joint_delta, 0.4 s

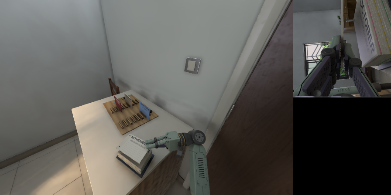R joints 68 30 -55 116 128 -104 43, 543 65 101, -33 94 -7, -4 -9 -100, 3. Torso joints 618. Base. Camera 245 18 552, 85 17 -50, 20 -98 0

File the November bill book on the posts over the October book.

R500500499497497496496497
